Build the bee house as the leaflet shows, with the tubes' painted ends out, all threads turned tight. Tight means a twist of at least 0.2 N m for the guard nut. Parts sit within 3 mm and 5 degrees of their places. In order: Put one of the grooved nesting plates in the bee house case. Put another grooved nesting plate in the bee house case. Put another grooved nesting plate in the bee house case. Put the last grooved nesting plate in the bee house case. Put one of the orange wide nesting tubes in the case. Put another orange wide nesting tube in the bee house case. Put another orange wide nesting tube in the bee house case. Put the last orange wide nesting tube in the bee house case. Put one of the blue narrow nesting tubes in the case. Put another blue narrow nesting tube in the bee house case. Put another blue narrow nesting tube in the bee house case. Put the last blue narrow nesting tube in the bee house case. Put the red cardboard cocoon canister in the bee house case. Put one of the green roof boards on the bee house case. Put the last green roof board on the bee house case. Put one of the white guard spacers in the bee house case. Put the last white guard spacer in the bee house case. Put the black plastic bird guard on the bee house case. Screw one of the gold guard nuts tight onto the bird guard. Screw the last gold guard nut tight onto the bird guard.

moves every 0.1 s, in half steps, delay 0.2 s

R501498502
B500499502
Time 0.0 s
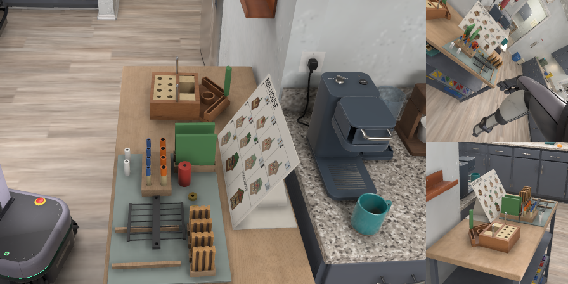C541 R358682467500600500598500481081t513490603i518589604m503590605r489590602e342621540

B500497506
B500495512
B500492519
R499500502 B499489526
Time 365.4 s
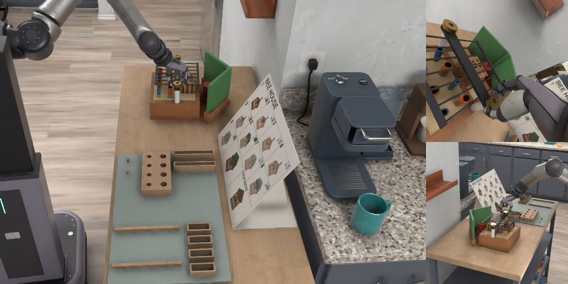C541 R482734597499600500592500539023t513521605i520557606m505558606r492534556e411650620

R496498499500564500500t501513496i499492497m500496497r500500497
R496498499500596500500i499492498
R497498497501602498500t503514496i499492498m500495498
R497498497500592500500t503515496i499491498m500494498r500500498
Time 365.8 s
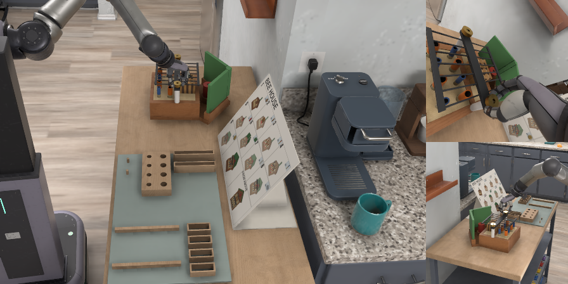C541 R483734596500600500588500547021t512522604i520555605m505556605r492534555e412650619

R497498497500582500500t504516495i499490497m500493498r500500498
R497498497500574500500r500500498e488476490
R498496499501566498500r500500498
R500496500501560498500i498489497r500500498
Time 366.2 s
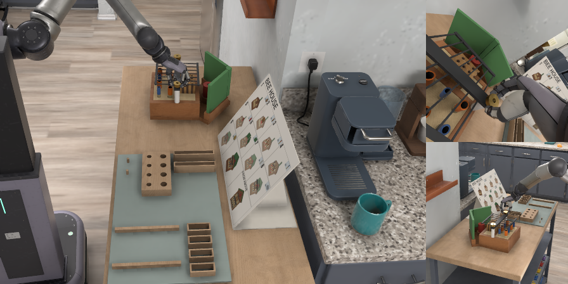C541 R482734596499600500599501486020t512524604i521556606m505556605r492534551e403646622

R500498500499558498500
R498498499498562499500t504516495r500501498
R499498498498578499500
R499498498500598500500
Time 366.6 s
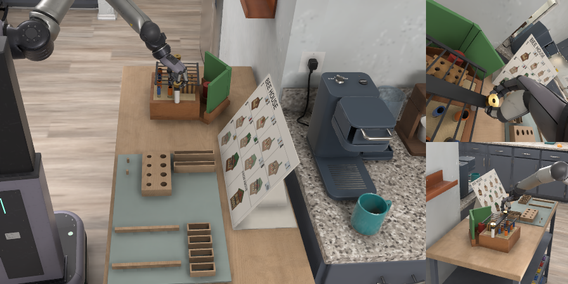C541 R482734597500600501590501456019t511523604i521555605m505556605r492534549e399654630

R499498498500616500500
R499498498500628500500t506516495r500501499e550604492
R499498498498632499500
R499498498498632501500
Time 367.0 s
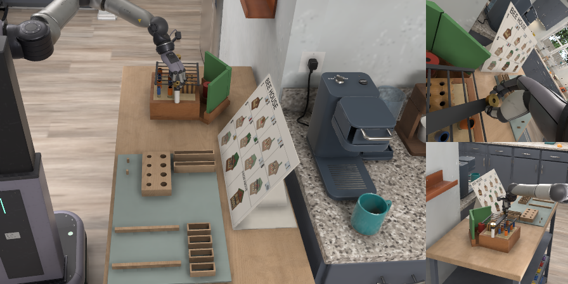C541 R482734597500600501555501417019t511524604i521555606m505556605r492535548e397676638

R499496498498610501500
R497496495500578500500t504514496i498491497m499494498
R497496495500522500500t501506499i499496499m500498499
R497498497500466500500t500499500i500501500m500501500e481504513
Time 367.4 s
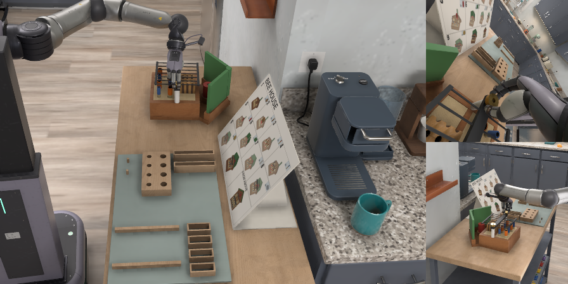C541 R482734597500600500482500402019t513523604i521556606m505555605r492536547e410685632

R497498497502416501500t500499500i500502500m501503500
R499498498502384501500t500498500i500503500m500504500e425488540
R499498498500368500500t500497500i500504500m500504500
R499498498499362498500t499495500i500506500m500506500r500499503
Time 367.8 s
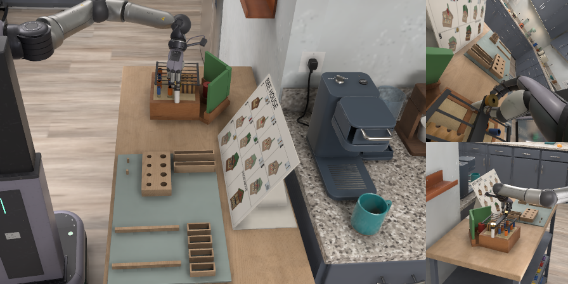C541 R482734597500600500489500401023t513521604i521557606m505556605r492536547e409685633

R497498497499374498500i500504500m500504500r500499504
R497496497501390498500r500499504e493376475
R499496498501404498500i499500500r500499505
R499498496499420498500r500499504
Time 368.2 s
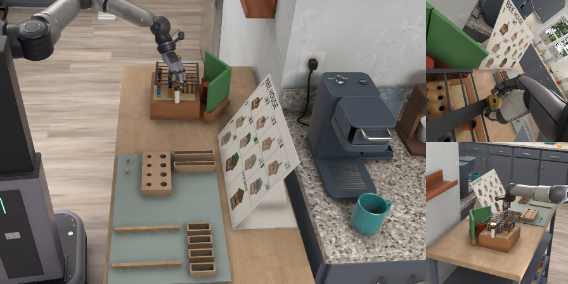C541 R482734597500600501563501422033t513517604i521563606m505562605r492535549e397674638

R497498495499434498500r500499504
R495500494498446499500e549396391
R495502494498450501500e536442427
R495502494498452501500
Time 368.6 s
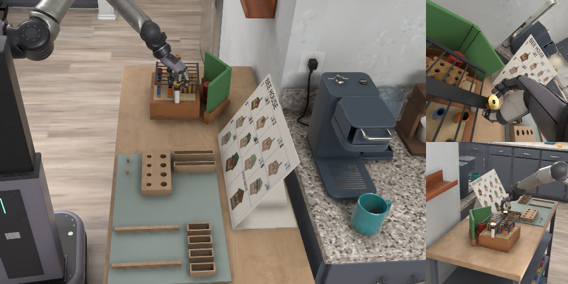C541 R483733597500600501594500467034t512516604i520563606m505563605r492534555e404643620

R497500497498448499500
R498500499501424498500
R499498498501396498500t500503500i500495500m500497500e547528491
R499498496501386498500t500505500i500494500m500495500
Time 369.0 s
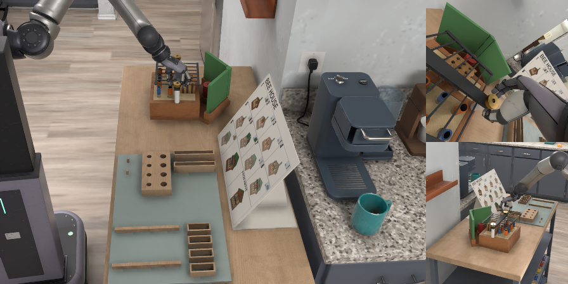C541 R482734597499600500600501492034t512516604i520563606m505563605r492534556e405642617

R499498496501396498500i500494499
R497500495500430500500t500504500i500493499m500495500
R497498497500464500500t500504500i500494500m500495500
R496498499t500504500i501500500
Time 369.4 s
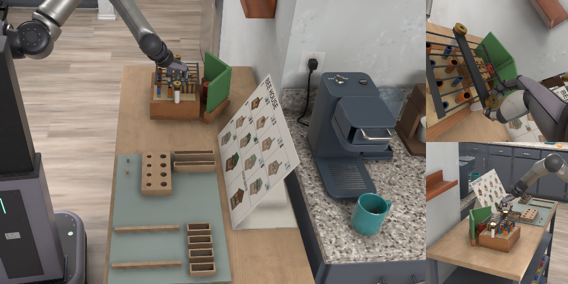C541 R483734596500600500586500550026t513520604i520557606m505559605r492534556e413646615

Rt500501500i500499500m500499500
Rt501507498i499495498m500498499r500500499
Rt502513496i498491497m500494497r500500498
Rt502520493i498488496m500490496r500500497
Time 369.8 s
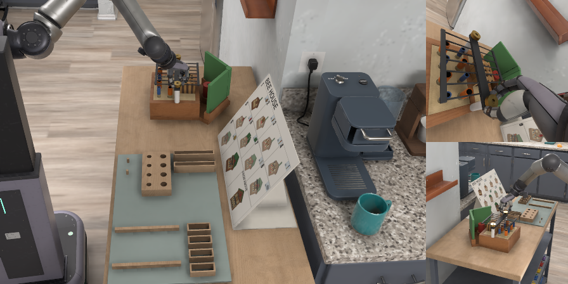C541 R482734596500600500577500563023t512521605i520557606m505557606r492534556e416646613

R497500497502502501500t502521493i498488496m500490496
R497498497502518501500i499487496m499490496r500500498
R496498499500536500500t503521493r500500498
R496498499500550500500r500500498
R496498499500556500500r500500498
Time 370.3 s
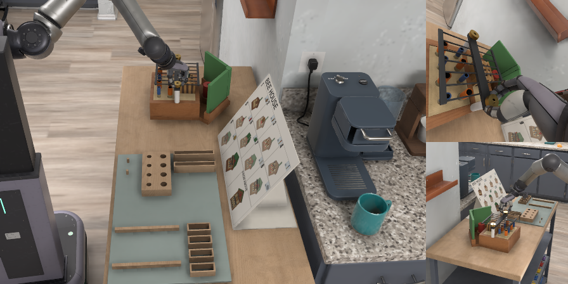C541 R483734596500600500581500559019t512523604i520555605m505555605r492534552e416646613

R497498497500558500500
R499498498500558500500t506521493r500500498
R497498497500558500500
R497498497501558498500
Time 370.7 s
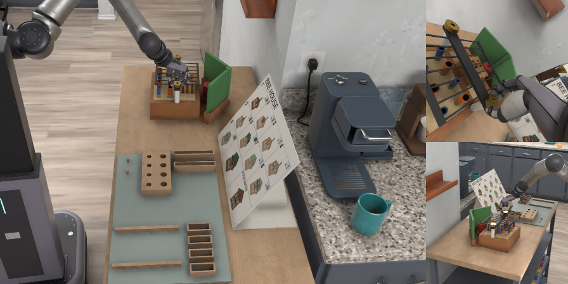C541 R482734596500600500597500526019t510524604i521555605m504555604r492534550e409645617

R497500497500560500500r500501498
R496500499500558500500
R498498499500556500500e497480480
R498498499501550498500
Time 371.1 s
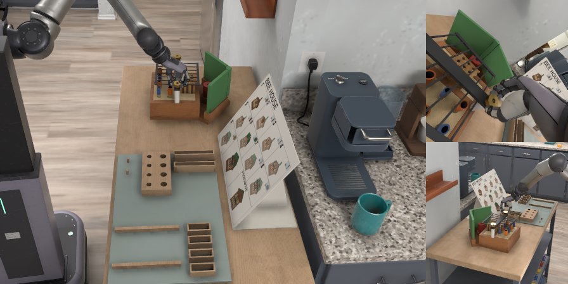C541 R482734596500600500600500495019t511524604i521555605m504555604r492534548e406644619

R498498499501550498500t505520493i497487496r500501500
R498498499500552500500
R498500499499558502500
R497500497498560501500
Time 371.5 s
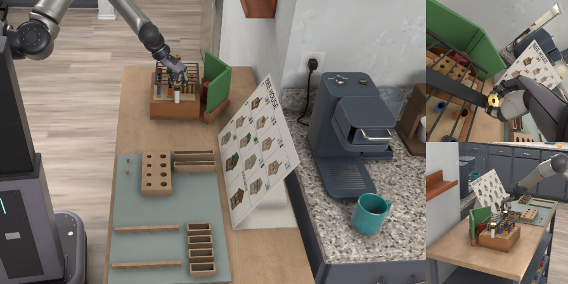C541 R482734596500600501594500465019t511524604i521555605m504555604r492535547e403644620

R497498497498560499500
R497498497498558499500t506521493m501491497r500501499
R499498498500558500500
R499498498500558500500
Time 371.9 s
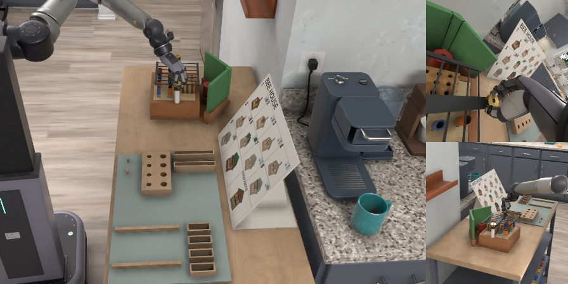C541 R482734597500600500576500435019t512524604i521556605m504554604r492535547e397665635

R499498498500560500500
R499498498500558500500
R499498498500558500500e529544492
R499498498500558500500
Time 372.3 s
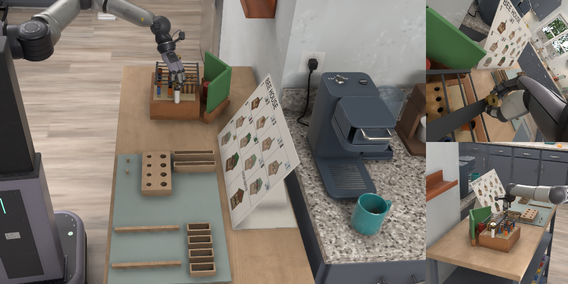C541 R482734597500600500545500411019t512524604i521556605m505555605r492536546e398679638

R499500498500558500500
R499498498500558500500
R499498498501558498500
R499498498500558500500
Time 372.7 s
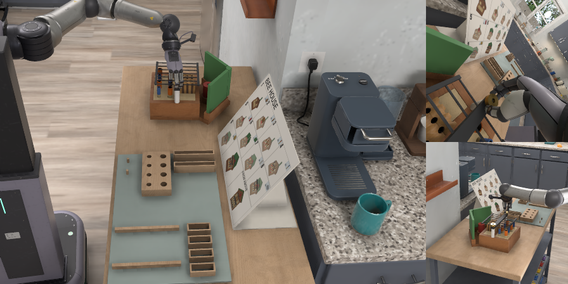C541 R482734597500600500512500401019t512524604i521555605m506555605r492536546e404684636

R497498497500558500500
R497498495502558501500
R497498495502558501500t507521492i497486495
R497498497502558501500
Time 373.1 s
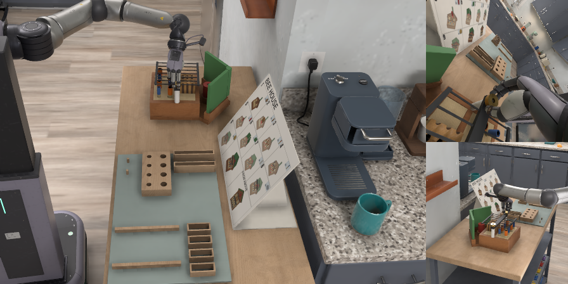C541 R482734597500600499481499402019t511524604i521555605m506555605r492536546e409685633

R497498497500548500500
R497498497500530500500t509522492i497488496
hold
Rt511522492
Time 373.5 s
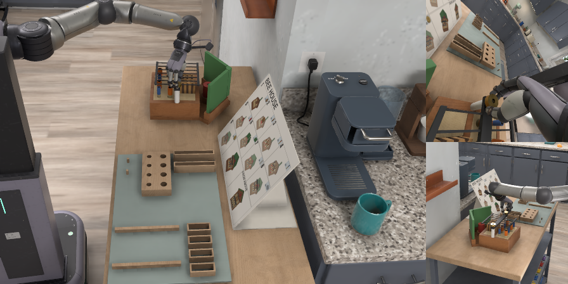C541 R482734597500600500452500412018t509523604i521554605m506555605r492536546e417684628

R497498497500500500500
hold
R497498497
Rt512522492
hold
R497498497500500500500t509516495i498491497m499493497
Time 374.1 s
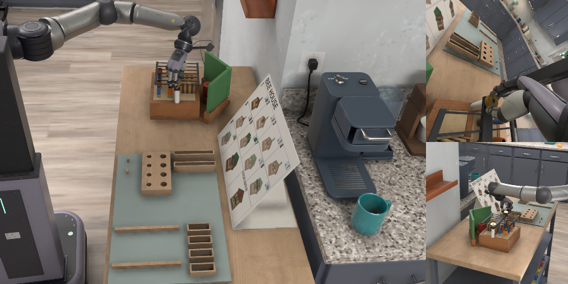C541 R482734597499600500450499414019t510523604i520555605m506555605r492536546e418684627

R497498497501494498500t502505499i499497499m500498499
R497498497501488498500t499499500i500501500m500501500
R497498497501480498500t499498500i500502500m500503500
R497498497500476500500t500497500i500503500m500504500
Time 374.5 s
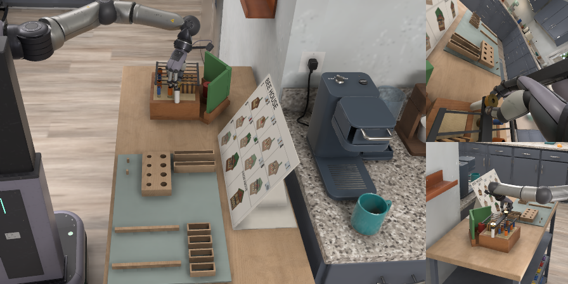C541 R482734597500600500453500412021t510522604i520556605m506555605r492536546e417684628

R497498497502474501500t500496500i500504500m500505500
R497500495502468501500t502495500i500506500m500505500r500499504
R499500498500448500500i500504500
R499500498500428500500t502498500r500499504
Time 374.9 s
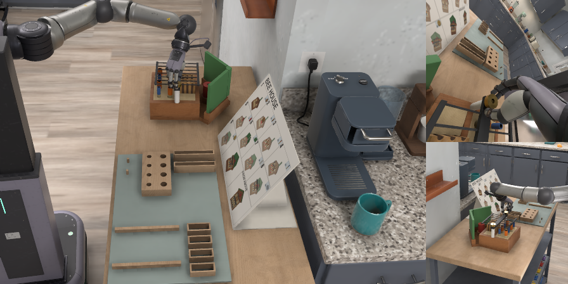C541 R482734596500600500467500406030t510518604i520560605m506560605r492536547e414684630

R496498499500424500500r500499505e447494530
R497496497500436500500t501500500
R497498497498460499500r500499504
hold
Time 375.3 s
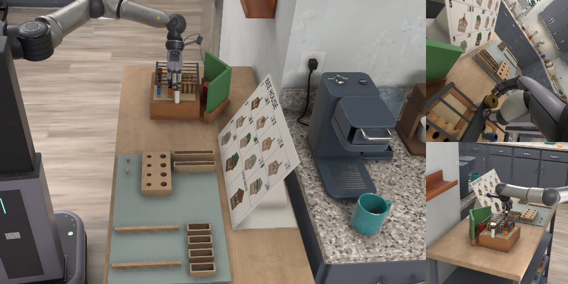C541 R482734597500600501503501400033t512516604i520562605m506562605r492535552e407683634

hold
hold
R501498496
R503498497t501506500i499497500m499497500
Rt500503500i500497500
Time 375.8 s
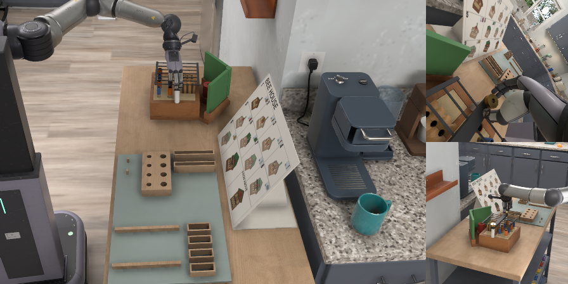C541 R482734596500600500516500401033t512516604i520562605m506562605r492534555e403682636

Rt500504500i500495500m500496500
Rt500504500i500495500m500496500
Ri500495500m500496500
Rt500499500i500495500m500496500
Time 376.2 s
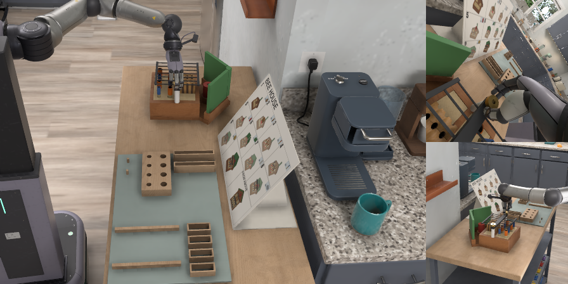C541 R483734596500600500515500401027t513519604i520559605m505559605r492534555e404682636

Rt500498500i500495500m500496500
Rt500507498i500498499m500498499
Rt502519495i499494498m500494498r500500498
Rt503529490i498490496m500490495
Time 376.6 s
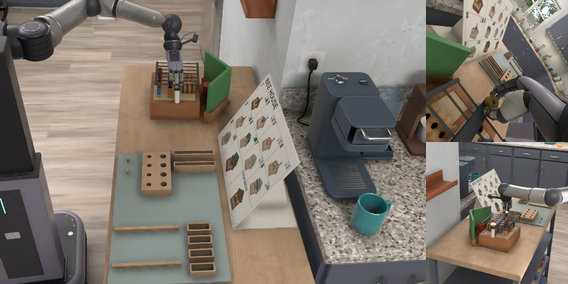C541 R483734596500600500515500401023t513519604i520554606m505555605r492534555e404682636

R497498497502502499500t503528490i498488496m500489495r500500497
R497498495502512499500i498487496m499487495
R497498495500524500500r500500498
R497498495500532500500r500500498
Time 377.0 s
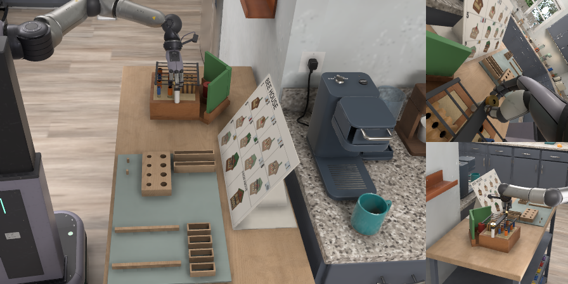C541 R483734597500600500515500401019t513523604i520554605m506555605r492534553e404682636

R497498497500534500500t503527489m500487494r500500498
R495498496500534500500
R495498496500536500500r500500498
R495498496500536500500
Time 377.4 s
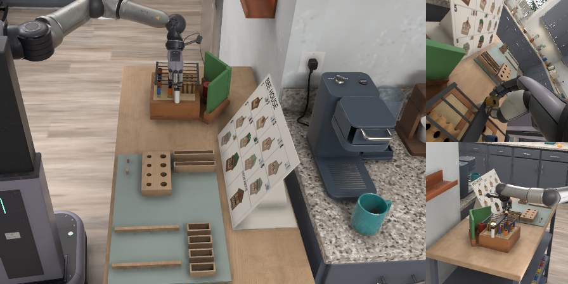C541 R483734596500600500500500400018t511523604i520552605m505555605r492534551e407683634

R495498496500536500500t508527490m498485494r500501498
R495498496500536500500
R493498496502534501500t511527490
R492498498502528501500
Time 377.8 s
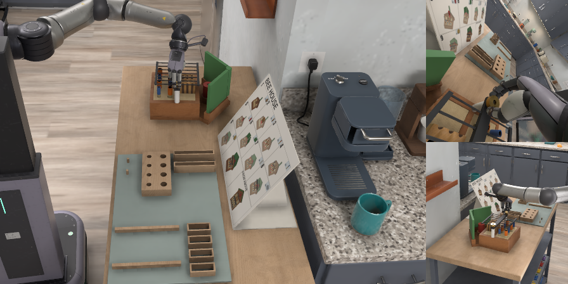C541 R483734596500600500479500402018t507524604i520552605m506556605r492534549e411683632

R492498498502522501500t512527489i498490496m499484493r499501499e524508484
R492498498500516500500e516510488
R494498498500514500500e516508488
R494498498500514500500
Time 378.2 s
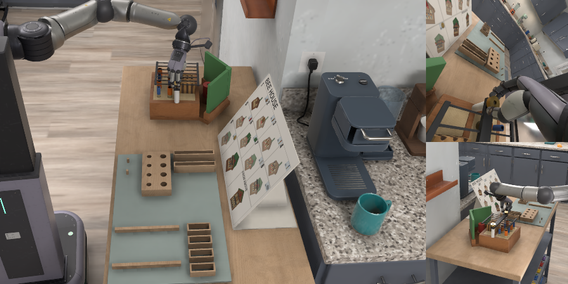C541 R483734596500600500463500407018t508523604i520551605m505556605r492535548e415684629

R494498498502514501500
R497498497502514501500
R497498497502512501500t512526489i497489495m501485493
R495498496500514500500
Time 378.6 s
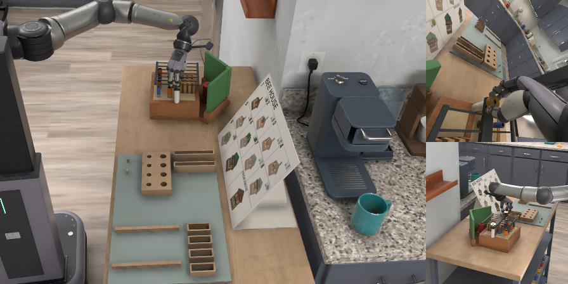C541 R483734596500600499456500410017t509524604i521552605m503556605r491536547e417684628

R495498496500512500500
R495498496500514500500
R495498496500512500500
R495498496501510498500t513527489i496489496
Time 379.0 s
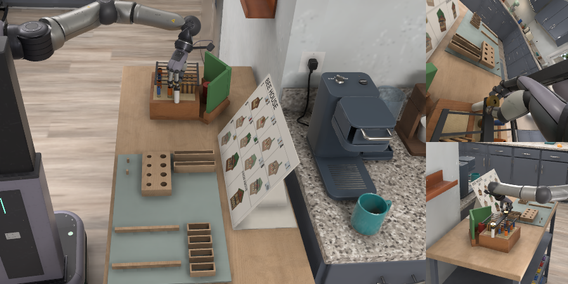C541 R483734596500600500450500413017t509524604i521551604m504556605r491536547e418684627

hold
hold
hold
R494498498500496500500t507514496i498494498m500492497
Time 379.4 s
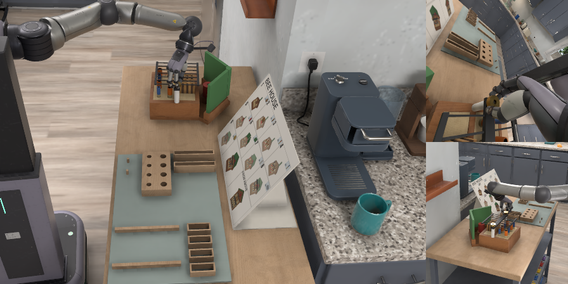C541 R483734596500600500446500416018t510524604i521552604m504556605r491536547e419684626

R494498498500490500500t499500500i501500500m500499500
R494498498500488500500t500499500i500501500m500501500
R496496499500488500500t500498500i500503500m500503500
Rt500497500i500504500m500504500
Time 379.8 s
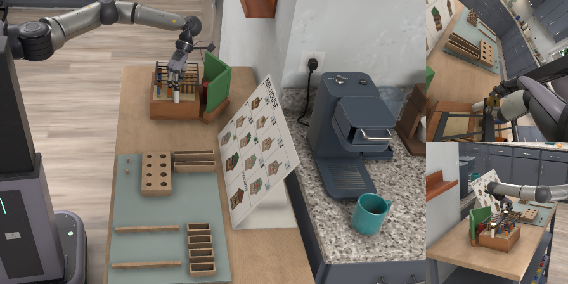C541 R483734596500600500448500415019t510523604i521552605m504557605r491536547e419684626

Rt501492500i500509500m500508500r500499502
R497498497t502491500i499512500m501507500r500499504
Rt502494500i499509500m501504500r500499504
Rt502497500i499504500m501501500r501499505
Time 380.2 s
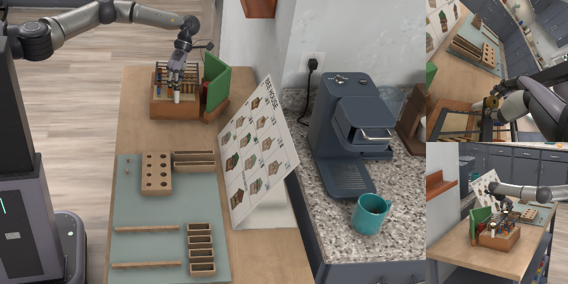C541 R483734596500600500453500412028t510519604i522557605m504561606r491536547e418684627

R499496498t501497500i499503500m501502499r501499504
R499484498t501490500i499510500m501510499r500499504
R497464497m500510500r500500502
R497434497
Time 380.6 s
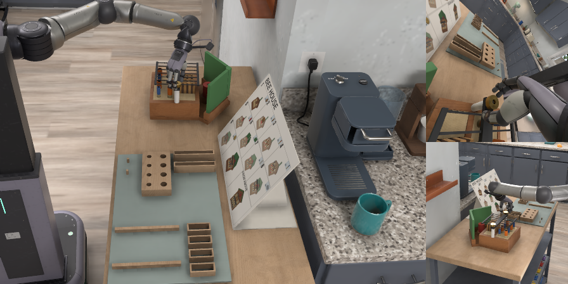C541 R483733596500600500453500412041t512513604i520566605m505566605r492534553e418684627

R495410494i500502500e506472493
R491394483m500501500e502468494
R481392465e499466496
R469410436e496470499
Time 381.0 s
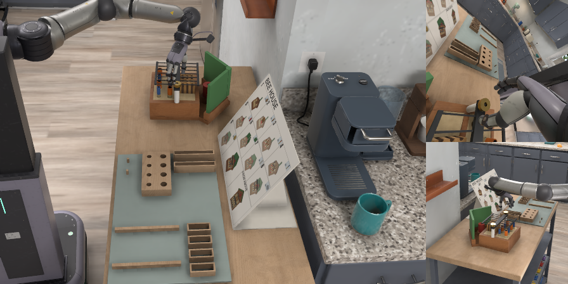C541 R483722596500600500453500412059t512503604i520576605m505575605r492534555e417679627

R457432412e491476502
R450460393e493486502
R446478386e498496501
R445490383
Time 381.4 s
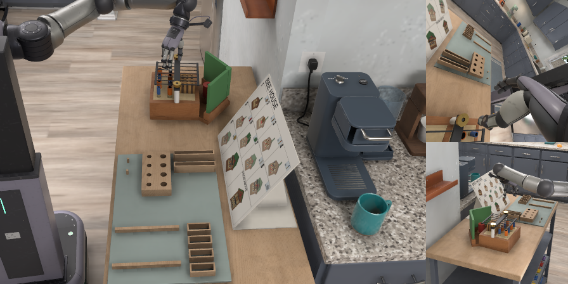C541 R479708588501600500453500412060t512503604i520575605m505576605r492534555e416674627

R445492383
R445492383
R444492385
R447492390
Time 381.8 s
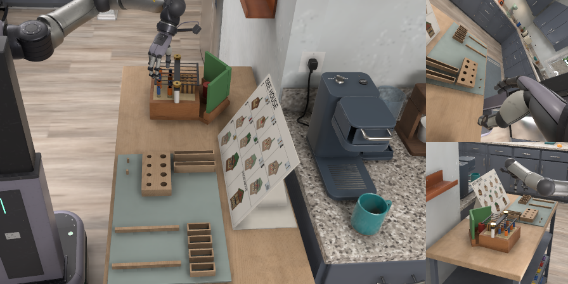C541 R470705568500600500453501412060t512503604i520575605m505576605r492534555e415673627

R451494398
R461494420
R472496441500500500500
R483496468
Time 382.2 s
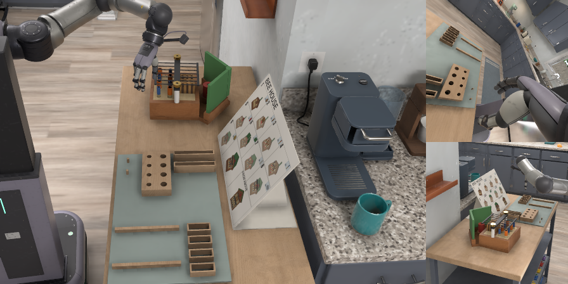C541 R461704549500600500453500412060t512503604i520575605m505576605r492534555e419671624

R492498485
hold
hold
hold
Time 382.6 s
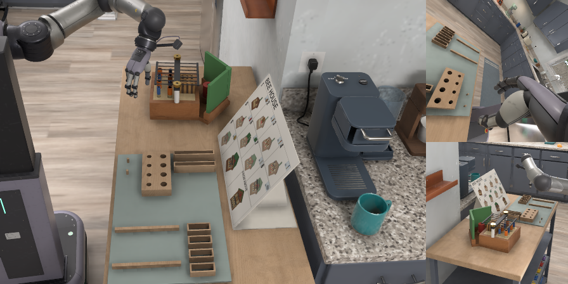C541 R458703542500600500453500412060t512503604i520575605m505576605r492534555e421670622

hold
hold
hold
hold
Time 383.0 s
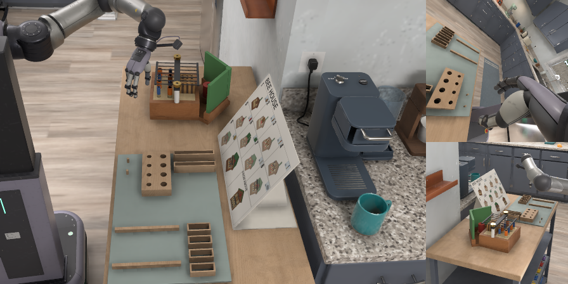C541 R458703542500600500453500412060t512503604i520575605m505576605r492534555e421670622

hold
hold
hold
hold
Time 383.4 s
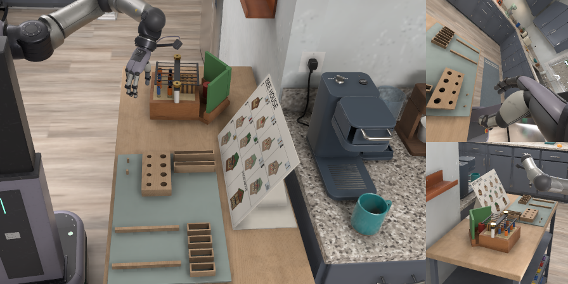C541 R458703542500600500453500412060t512503604i520575605m505576605r492534555e421670622

done
